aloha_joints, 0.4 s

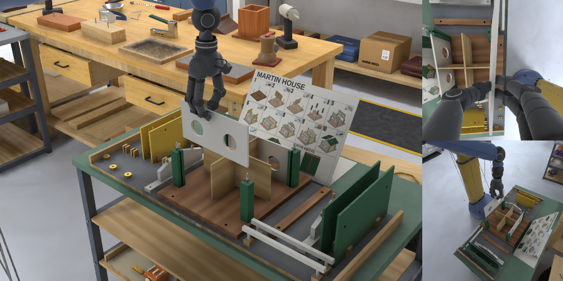R joints 111 51 -126 109 -71 8 -37, 697 -388 330, -6 -3 -100, -100 -1 6, 0, tips 0 -11 176, 15 10 178, -15 11 178. Torso joints 890. Base. Camera -176 -1377 968, 58 65 -49, 73 -68 -3
[1.935, 0.892, -2.199, 1.894, -1.236, 0.135, -0.639, 0.00, 0.000, -0.011, 0.176, 0.015, 0.010, 0.178, -0.015, 0.011, 0.178, 0.890, 0.000, 0.000, 0.000]

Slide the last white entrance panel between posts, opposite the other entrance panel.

[1.899, 0.873, -2.221, 1.903, -1.192, 0.108, -0.676, 0.00, 0.000, 0.019, 0.159, 0.015, -0.017, 0.164, -0.015, -0.013, 0.166, 0.891, 0.000, 0.000, 0.000]
